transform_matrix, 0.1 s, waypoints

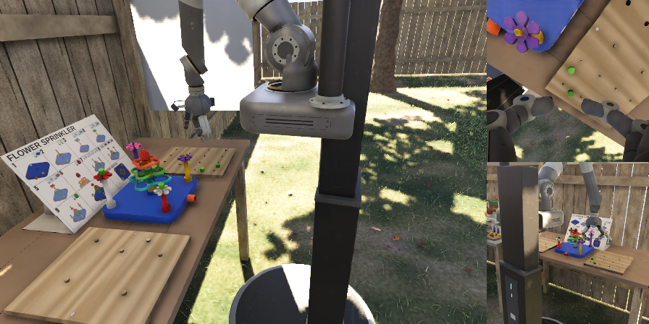R 435 -130 154, 2 -2 -100, 69 -72 3, 36, tips 0 -31 158, 30 124 157, 0 29 160, -30 124 157. Base. Camera -104 833 559, 32 -84 -43, -94 -33 -5
matrix: 0.725 0.688 0.024 0.435 0.689 -0.725 -0.017 -0.130 0.006 0.028 -1.000 0.154; gripper: 0.036; thumb: 0.000 -0.031 0.158; index: 0.030 0.124 0.157; middle: 0.000 0.029 0.160; ring: -0.030 0.124 0.157
base: 0.000 0.000 0.000

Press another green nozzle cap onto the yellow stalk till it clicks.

matrix: 0.771 0.637 0.022 0.422 0.637 -0.770 -0.026 -0.153 0.000 0.034 -0.999 0.133; gripper: 0.037; thumb: 0.000 -0.032 0.158
base: 0.000 0.000 -0.001
